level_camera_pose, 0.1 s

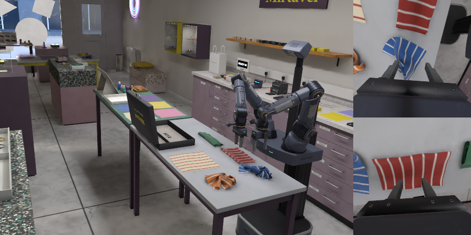R 448 841 2123, 0 100 0, -34 0 94, 50. L 537 783 1921, 0 100 1, 90 0 43, 72. Base. Camera 1774, 1 30 95, 100 -4 0
R612710781500600500466500594050 L634696730500600501590500543072 B500500500

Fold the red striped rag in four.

R612710780500600500469500595050 L635695729500600500590500543072
